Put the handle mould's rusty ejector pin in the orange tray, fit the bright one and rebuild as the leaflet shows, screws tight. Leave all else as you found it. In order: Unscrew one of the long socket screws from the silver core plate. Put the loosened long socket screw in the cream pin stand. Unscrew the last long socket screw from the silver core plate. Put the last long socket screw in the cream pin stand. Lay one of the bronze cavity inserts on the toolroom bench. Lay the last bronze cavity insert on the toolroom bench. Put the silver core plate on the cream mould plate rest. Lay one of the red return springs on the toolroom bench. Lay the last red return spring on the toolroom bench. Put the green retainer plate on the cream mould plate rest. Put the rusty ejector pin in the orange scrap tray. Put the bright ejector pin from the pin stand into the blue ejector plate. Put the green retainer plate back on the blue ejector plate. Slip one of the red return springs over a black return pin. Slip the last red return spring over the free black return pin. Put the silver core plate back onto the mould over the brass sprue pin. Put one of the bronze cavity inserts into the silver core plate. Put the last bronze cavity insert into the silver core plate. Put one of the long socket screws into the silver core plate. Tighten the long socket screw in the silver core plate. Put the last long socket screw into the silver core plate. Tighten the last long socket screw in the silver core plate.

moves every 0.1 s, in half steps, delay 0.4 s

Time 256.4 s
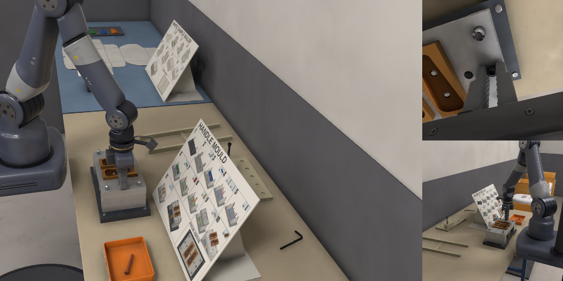C530 R449704524499600499522500403012e411571535

R504500498499612498500
R503500497499610498500
R503500497499610498500
R503500497499608498500
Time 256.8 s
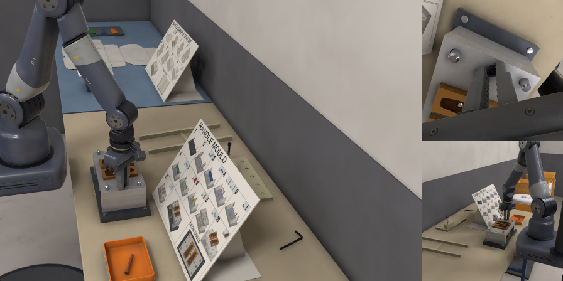C530 R449704524499600500443499418012e411571535

R503500497499610498500
R501500497497612499500
R501500497497610499500
R501500497499610498500
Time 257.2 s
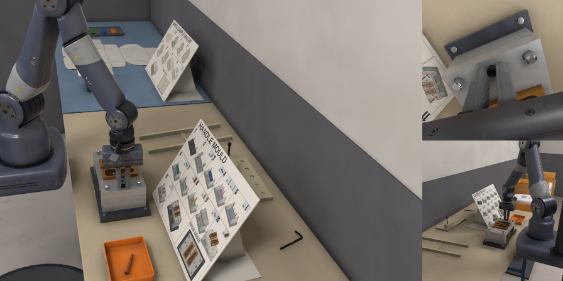C530 R450704524500600500401500487012e411571535

R499500498499610498500
R499500498499610498500
R499500498500594500515
R499498498500518500505
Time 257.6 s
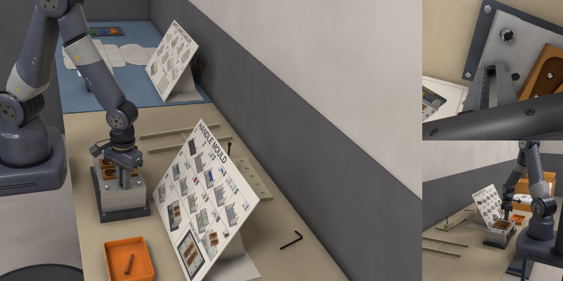C530 R450704524500600500424500565012e411571535

R499498498498434501500
R498500501500396500500
R500500500500390500500
R499500498500392500500
